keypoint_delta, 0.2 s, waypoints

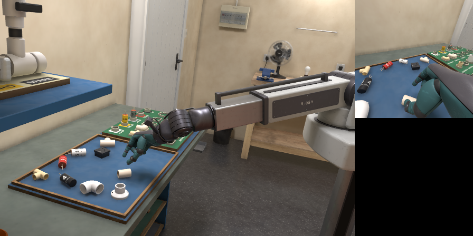R -121 451 944, -52 82 -24, -43 0 90, 20, tips 15 21 122, 15 75 123, 7 36 86, -8 31 79, -18 32 70. Base. Camera 1337, 3 30 95, 99 -11 0

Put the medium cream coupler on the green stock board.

R500518498500500500500500500t500500500i500500500m500500500r500500499l500499500 B500500500
